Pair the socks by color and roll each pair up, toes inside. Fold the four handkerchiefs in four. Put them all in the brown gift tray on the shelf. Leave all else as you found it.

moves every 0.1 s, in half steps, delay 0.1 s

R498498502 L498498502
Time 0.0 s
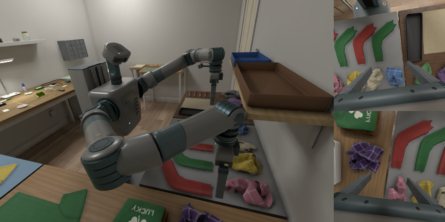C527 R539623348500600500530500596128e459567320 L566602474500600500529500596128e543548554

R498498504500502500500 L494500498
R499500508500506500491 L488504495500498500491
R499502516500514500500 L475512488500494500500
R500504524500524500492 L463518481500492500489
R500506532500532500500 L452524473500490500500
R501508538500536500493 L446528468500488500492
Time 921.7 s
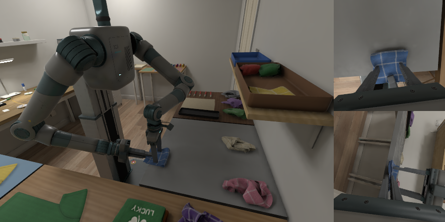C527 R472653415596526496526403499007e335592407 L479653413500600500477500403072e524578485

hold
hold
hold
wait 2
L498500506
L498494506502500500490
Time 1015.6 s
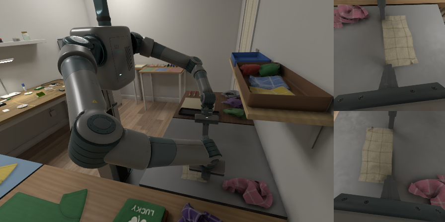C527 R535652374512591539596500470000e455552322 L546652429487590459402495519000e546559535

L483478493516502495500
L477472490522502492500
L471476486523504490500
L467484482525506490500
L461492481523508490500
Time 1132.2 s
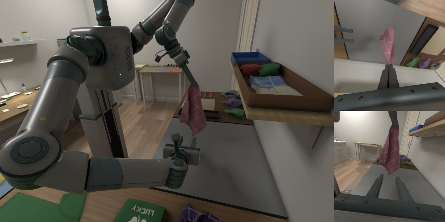C527 R518611394528528592596500470044e422558316 L532564439550587504492500600002e530456498

hold
hold
hold
hold
hold
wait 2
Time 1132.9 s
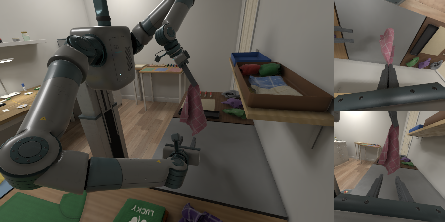C527 R518611394528528592596500470044e422558316 L532564439550587504492500600002e530456498

hold
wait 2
R498498504
R499496512500498502500
R502496522500494504497
R503494538500492506500
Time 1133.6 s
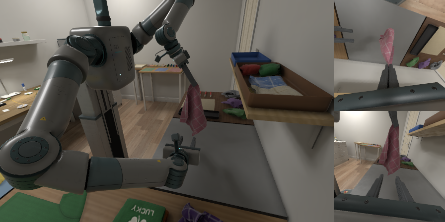C527 R518611394528528592596500471044e422558316 L532564439550587504492500600002e530456498

R506494550500488506497
R504492560501486508500
R506492562501486508500
R504492562499486510500
R504492562499486510495
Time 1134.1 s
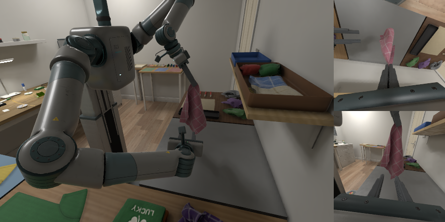C527 R519610406517528594598506480040e432561318 L532564440550587504492500600002e530456498

R504490562499486510500
R505492564501486510500e560506520
R506492562501486510500
R506494562501486508496
R504498558498490506500
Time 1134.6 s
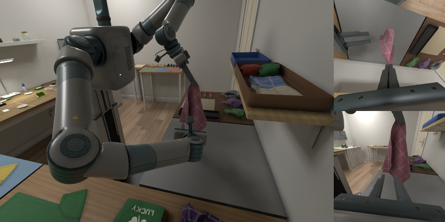C527 R520609419505529596599514491031e445562323 L532564439550587504492500600002e530456498

R502502552498492504500
R499504546
R499508544500498502497
R499510542
R499510542500500500496
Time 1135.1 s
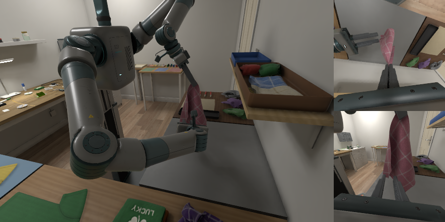C527 R521610429499530596598517495028e450564326 L532564440550587504492500600002e530456498

R499508540
R499508536500502500489
R498506524
R499502514
R498500506
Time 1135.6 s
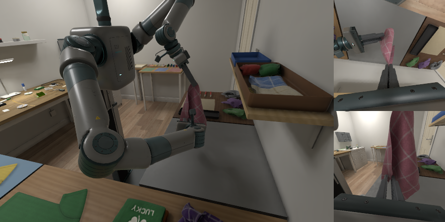C527 R521612437500529596598517495013e452567329 L532564440550587504492500600002e530456498

hold
R498498502500500500496
R498498502
hold
hold
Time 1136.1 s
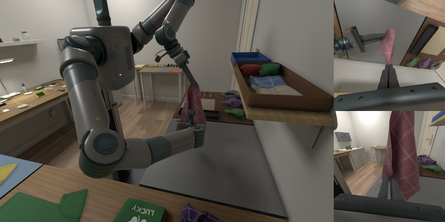C527 R521612437500529596598517495008e452568329 L532564439550587504492500600002e530456498

hold
hold
hold
R498498502500500498495
hold
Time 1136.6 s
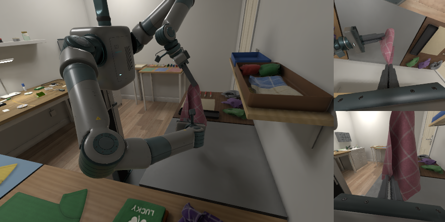C527 R521612437500529596598517495002e452568329 L532564439550587504492500600002e530456498

hold
hold
hold
hold
hold
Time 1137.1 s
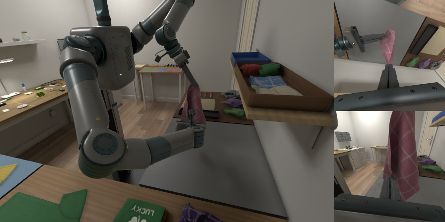C527 R521612437500529596598517495002e452568329 L532564439550587504492500600002e530456498

hold
hold
hold
hold
hold
hold
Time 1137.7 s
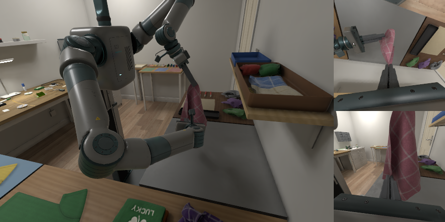C527 R521612437500529596598517495002e452568329 L532564439550587504492500600002e530456498

hold
hold
hold
hold
R496498496498500500500 L496500502498496500500
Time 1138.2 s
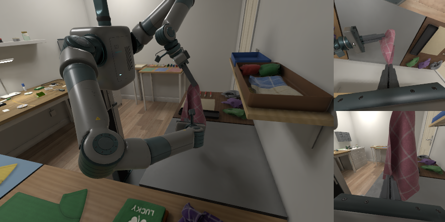C527 R521612437500529596598517495002e452568329 L532564439550587504492500600002e530456498

R491496489496500500500 L492500503498490502500
R484492473494502498500 L488500501498482504500
R475488460492504497500e472466468 L486500501498474506500
R470486448490504495500 L482500499498466506500
R468484442488504495500 L480502497496464506500
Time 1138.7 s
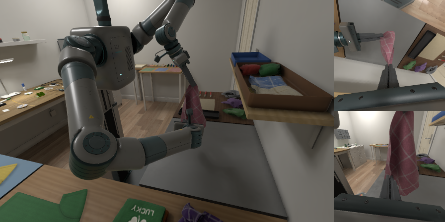C527 R517611430503534594599515492002e447562323 L530565439546588511477500597002e530457495

R468482442486504497500 L480502497497462508500
R468482442484506497500 L480504499495462510500e503510486
R470480444480508497500 L482506499493462513500
R470478444478508496500 L480510499493464513500
R468476446476508496500 L480512499491464515500
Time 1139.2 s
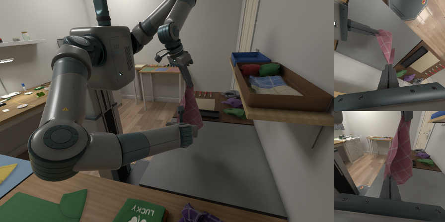C527 R511607417508546588598510485002e436551315 L526566438534592519450501587002e531459493

R470474446474508498500 L480514499491466515500
R472474448472508498500 L480516499487466515500
R474474450470508498500 L480518499487466515500
R476474452466508498500 L478520500485466515500
R475472454464506501500 L478522498485466515500
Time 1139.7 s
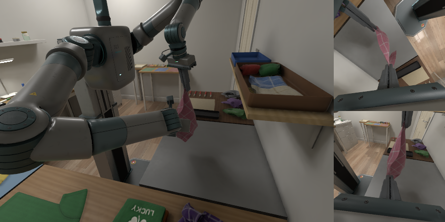C527 R505602405515564576597504477002e425537310 L522570437518597518429501570002e535464496

R477472458464506503500 L478524500483468513500
R477472460464506505500 L478526500483470513500e520522527
R479474463462506507500 L480528499481472513500e520522529
R482474467463504509500 L480532497479472514500
R484474469463504511500 L480534497479474512500
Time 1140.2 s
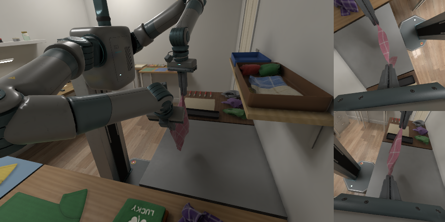C527 R500596395515583554596500472002e423528308 L517576436505600507414501552002e540469502

R486476469461502513500e540470501 L480536497479474512500
R486476471461502513500e550468504 L478538498481478509500
R484478471461500511500 L480540499481480509500
R484480473463500511500 L480540499480482507500
R486482475467500510500 L480538499480482507500
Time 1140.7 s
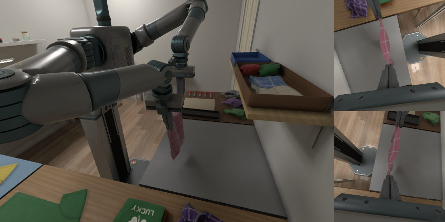C527 R497591388508596528596500471002e432521309 L513585435498600492407501536002e544476508

R491484483473500508500 L484530499486486505500
R493488488480500505500 L488520501490490505500
L494510500
hold
hold
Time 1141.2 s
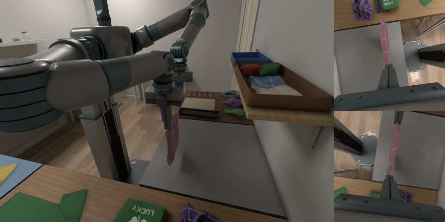C527 R496589385504599515596500471002e439519310 L511590435495599485404500529002e546480511

R498498502
hold
hold
hold
hold
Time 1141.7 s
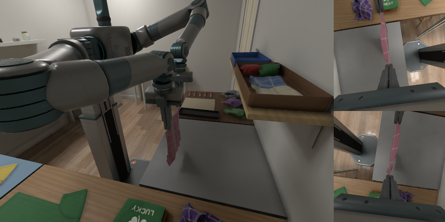C527 R496589385504599515596500471002e439519310 L511590435495599485404500530002e546480511

hold
hold
hold
hold
hold
R502504502498502498500 L502504502498500496500
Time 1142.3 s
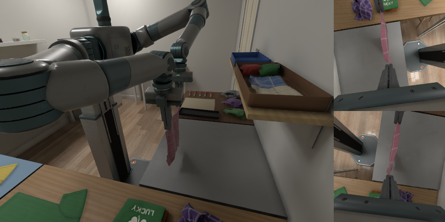C527 R496589385504599515596500471002e439519310 L511590435495599485404500530002e546480511

R506512500498502494500 L508510499498500494500
R514524497495500490500 L516522499497500488500
R522532494495500486500 L524530496497500486500e501510480
R529536490495500486500 L534534494495500486500e501514482
R537534489497502488500 L541532489495500490500
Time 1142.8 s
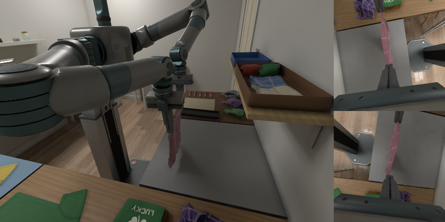C527 R500595384511599512595493471002e439522310 L515595434503598483405508530002e546481508

R545530487 L545530489498500494500
R549526488 L549526488
R549526486 L549526488
R547526487e527506508 L549528488
R547528487 L547528487
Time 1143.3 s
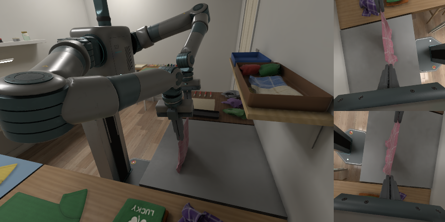C527 R510602380514598512595490470002e443525312 L526602431505598482405510530002e548487508

R547526487 L547528487
R545530487 L545528487
R545530487 L545530487e505530492
R543534489 L543534489
R541536489 L543536489
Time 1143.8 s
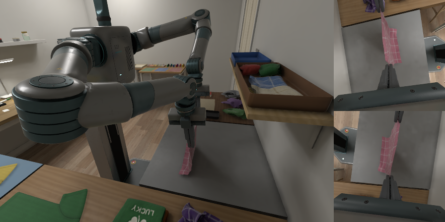C527 R521609377514598512595490470002e449528314 L537609427505598482405510530002e550493507

R539538489 L541538489
R539536489 L539538489
R539538489 L539538489
R537540489 L537540491
R537540489 L537540491
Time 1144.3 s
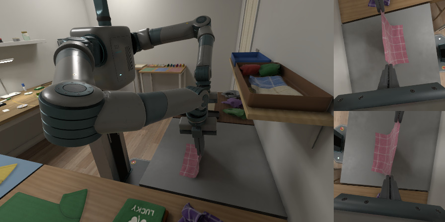C527 R530618374514598512595490470002e454532317 L546618424505598482405510530002e551502506

R535542489 L537542491
R535540491 L535540491
R533538492 L531538492e499536482
R526530494 L524530494e499532486
R516520497 L518520495e499524490
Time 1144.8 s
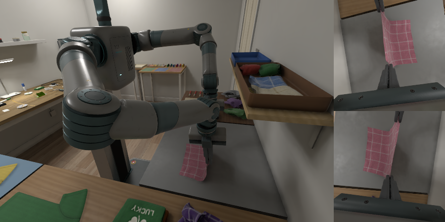C527 R538628372514598512595490470002e459537320 L554627422505598482405510530002e551510503

R508508497
hold
hold
hold
hold
hold
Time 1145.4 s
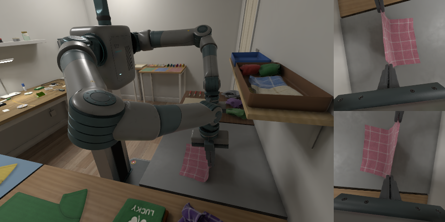C527 R539629371514598512595490470002e460538321 L555628421505598482405510530002e551512503

hold
R492498507500498498500 L492500505500498498500
R487502509500498496500 L486504507498498496500e503518508
R477506512497498492500e494508498 L475510512497498492500e505524514
R469510514497498490500e477506490 L467514516495498490500e503524514
R463512517497498486500e481502493 L459516517495498488500e502518506
R459518517497498486500e467514488 L457520519497498488500e503530508
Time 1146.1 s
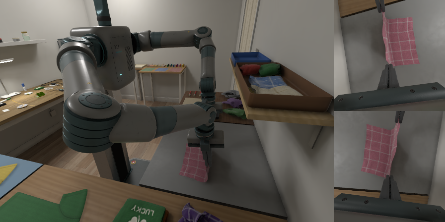C527 R535630373518598511595485472002e456538319 L551630423510598480405515528002e552514505

R461520517497498486500 L459522517497498488500e503544516
R463524517495498488500 L461524517497498488500e503548516
R465524517495500488500 L463526517495500488500
R463526517495500488500 L463526517495500488500
R465524515497500488500 L461526515495500488500
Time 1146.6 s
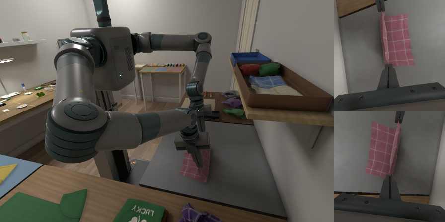C527 R527636376528596508593475473002e448543316 L542636427519596478407525527002e552524508

R465528515497500488500 L461526515497500488500
R465530515497500490500 L463530515497500490500
R465532517497500492500 L465530515497500492500
R467532516497500492500 L465534517498500494500
R469534514 L467534516498500494500e492538495
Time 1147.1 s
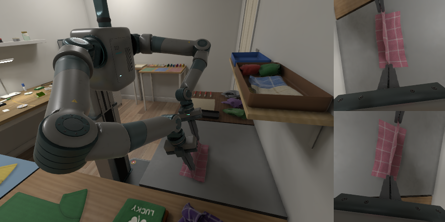C527 R519643379535593506591468474002e442549316 L534643429526593476409532526002e551533507

R469534514 L467536514
R473534512 L469536512
R479530510 L475530510
R484522507 L485522509
L492510507
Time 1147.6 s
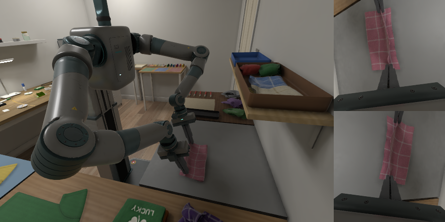C527 R514650381537593505590466474002e440554317 L528650432528593475410534526002e549541506

hold
hold
hold
hold
hold
R498500502500500502510 L498498502500500502510
